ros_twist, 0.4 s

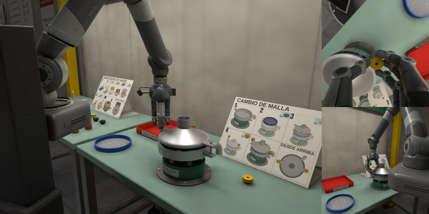R 448 -227 193, 0 0 -100, 91 41 0, 31, tips 0 -24 175, 30 11 173, 0 30 178, -30 11 173. Base. Camera -535 -652 542, 89 38 -25, 39 -92 -2

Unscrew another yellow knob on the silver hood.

twist: {linear: {x: 0.000, y: 0.002, z: -0.001}, angular: {x: 0.00, y: 0.00, z: 2.12}}
gripper: {position: 0.017}
thumb: {thumb_x: 0.000, thumb_y: -0.044, thumb_z: 0.020}
index: {index_x: 0.000, index_y: 0.000, index_z: 0.000}
middle: {middle_x: 0.000, middle_y: 0.041, middle_z: 0.013}
ring: {ring_x: 0.000, ring_y: 0.000, ring_z: 0.000}
cmd_vel: {linear: {x: 0.000, y: 0.000}, angular: {z: 0.000}}
